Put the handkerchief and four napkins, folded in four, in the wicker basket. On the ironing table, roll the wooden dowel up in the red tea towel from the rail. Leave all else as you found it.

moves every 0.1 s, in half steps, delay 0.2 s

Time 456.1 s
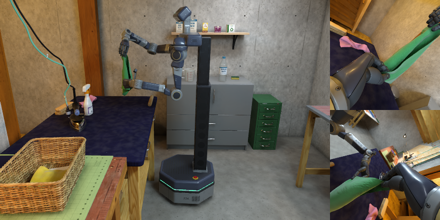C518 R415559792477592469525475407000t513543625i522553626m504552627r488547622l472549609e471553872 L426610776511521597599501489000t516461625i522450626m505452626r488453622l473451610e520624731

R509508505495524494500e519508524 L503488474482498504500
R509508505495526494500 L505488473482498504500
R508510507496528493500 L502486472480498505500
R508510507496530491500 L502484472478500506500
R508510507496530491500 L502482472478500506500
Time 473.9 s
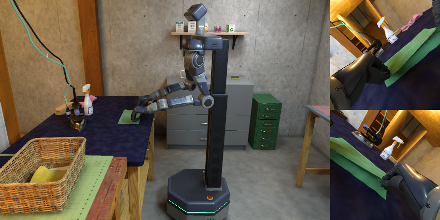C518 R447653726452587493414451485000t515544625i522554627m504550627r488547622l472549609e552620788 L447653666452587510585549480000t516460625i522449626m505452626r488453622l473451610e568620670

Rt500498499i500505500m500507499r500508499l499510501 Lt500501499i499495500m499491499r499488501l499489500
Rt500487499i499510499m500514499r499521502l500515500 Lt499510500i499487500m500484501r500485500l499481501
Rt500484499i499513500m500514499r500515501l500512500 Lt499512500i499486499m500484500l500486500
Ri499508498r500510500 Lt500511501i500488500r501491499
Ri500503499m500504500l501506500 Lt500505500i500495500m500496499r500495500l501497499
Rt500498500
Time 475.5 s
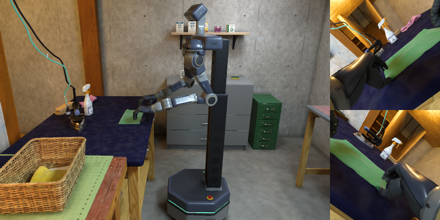C518 R456652727452587493414451485028t515525624i521568625m504568625r487568622l473570610e549615798 L455652665452587510585549480027t515474624i521432625m504432625r487432622l473430609e574617673

R508462507510496488500t500497500 L508462489490502489500m500497500r500497500l500497500
R507454510511496490500t500496500i500504500m500504500r500504500l500504500 L506454490490502489500t500504500i500496500m500496500r500496500l500496500
R504452509511496490500 L505450488490504489500t500503500
R504468504 L504468494m500498500l500498500
R503488501 L501490497497500499500r500499500
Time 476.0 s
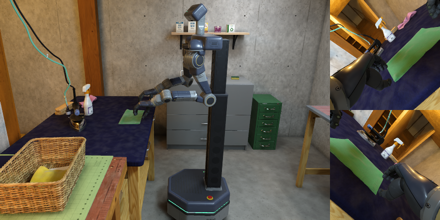C518 R458641730462592501410463478039t515520624i521574625m504574625r487574622l473576610e545614801 L457641662462592502589537472038t515479624i521427625m504427625r487426622l473424609e571618673

R501498502500500500500 L502498499
hold
R502500499
hold
hold
L502500499
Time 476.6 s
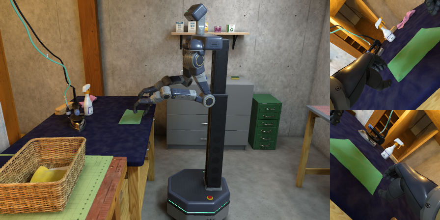C518 R458640730462593501410464477040t515519624i521575625m504575625r487575622l473577610e544614801 L457640662462593501589536472039t515480624i521426625m504426625r487425622l473423609e570619672

hold
L502500499
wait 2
R499490498504488494500t500499500r500501500l500501500 L483490502497514495500t500501500i500499500m500499500r500499500l500499500
R496482496506474490500t500498500i500501500m500501500r500502500l500502500 L465482506493526490500t500502500i500498500m500498500r500498500l500498500
R493480490508470489500 L457480508492528488500
R492482488507470488500t500498500i500502500m500502500 L459484511494528487500t500502500i500498500m500498500r500498500l500498500
R494484487505472488500 L464484513493530490500
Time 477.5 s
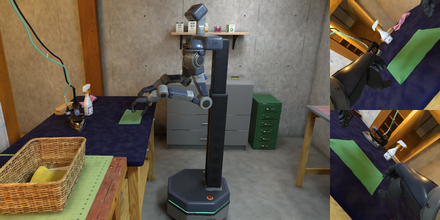C518 R457637729467594500412469465042t515518624i521575625m504575625r487576622l473578610e538611804 L452637663467594502586531459042t515481624i521425625m504425625r487424622l473422609e558623663

R496484487505472488500t501498500i500502500m500502500r501502500l500502500 L467484514493530490500t500502500i500498500m500498500r500498500l500498500
R497486484505470488500 L468486516493528490500i500499500r500499500
R496488482506470490500t500498500i500502500m500502500 L468488520493528490500t501502500i500498500r500498500l500498500
R493492481506472490500 L470490521492530488500i500499500m500499500r500499500
R492494479507472488500t500498500i500502500m500502500r500502500l500502500 L472492520492530488500t500502500i500498500m500499500r500498500
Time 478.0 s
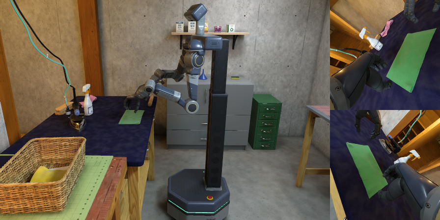C518 R456634725479598498423482439047t515516624i521577625m504578626r488578622l473580610e521600811 L442634667478598503574518435046t514484624i521423625m504422625r487422622l473420609e535624649

R494494478507472488500 L472494520495528489500i500499500m500499500e430476463
R496496478505470488500 L475496521495528489500t500501500
R496498478503470492500 L478498524494530492500
R495500476501470493500 L480500528497530495500
R496502473502470495500 L481500529498530496500
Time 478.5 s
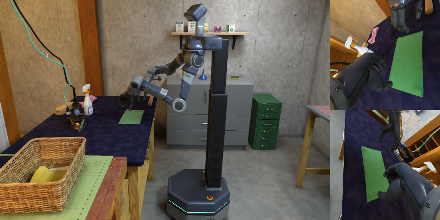C518 R453632719490599500442494419051t515514624i521579625m504580626r488580622l473582610e506587811 L434633673490600500553505416050t515486624i521421625m504421625r487420622l473419609e516617640

R494504470502470495500 L483502533498530496500
R494506465502468495500 L485506537498532496500
R493508463502468495500 L484508539497532495500
R492508461500470496500 L485508541499530494500
R494510461500470496500 L488510544500530496500
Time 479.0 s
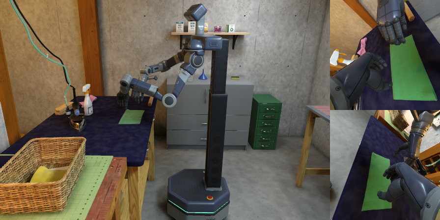C518 R451634711495600500469499405051t515514624i521579625m504580626r488580622l473582610e495582803 L428634682495600500526501403050t515486624i521421625m504421625r487420622l473419609e502609640

R495512458502468495500 L490512547498530496500
R496514460502470495500e466494445 L491512545498528496500
R498508474501482497500 L495508527499518498500
hold
hold
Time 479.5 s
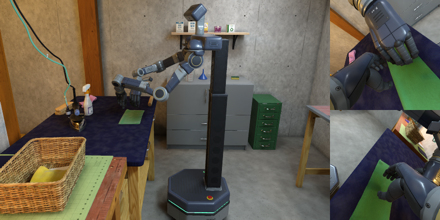C518 R449637700501600501496501400051t515514624i521579625m504580626r488580622l473582610e487581791 L425637694500600499498499400050t515486624i521421625m504421625r487420622l473419609e492601645

hold
hold
hold
R504518496 L506518508
R510536488 L512534516
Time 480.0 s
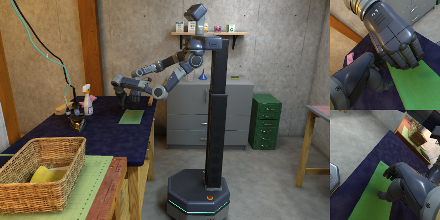C518 R449637699500600501497501400051t515514624i521579625m504580626r488580622l473582610e487581791 L425637694500600499497499400050t515486624i521421625m504421625r487420622l473419609e492601645

R513540489 L512538516
R508534494500498500500 L508534512500498500500
R504532496 L505532506
R504528498 L503530501
R503526501 L502526499
